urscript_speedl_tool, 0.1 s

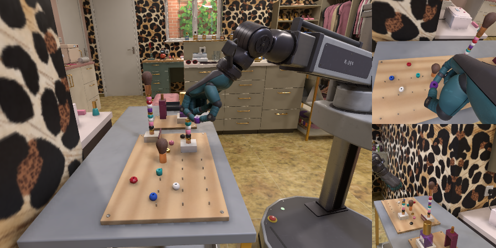R 25 186 493, -12 91 -41, -83 13 54, 0, tips 18 35 104, 19 60 104, 7 33 74, -8 29 67, -17 31 59. Base. Camera 316, -1 35 94, 100 2 0

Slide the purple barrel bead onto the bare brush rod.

speedl(in_tool([-0.042, 0.074, -0.174, -0.28, 0.13, 0.66]), a=5)
rq_move(255)
set_thumb([0.000, 0.000, 0.000])
set_index([0.000, 0.000, 0.000])
set_middle([0.000, 0.000, -0.010])
set_ring([0.001, -0.001, -0.017])
set_little([0.002, 0.000, -0.011])
set_base([0.000, 0.000, 0.00])
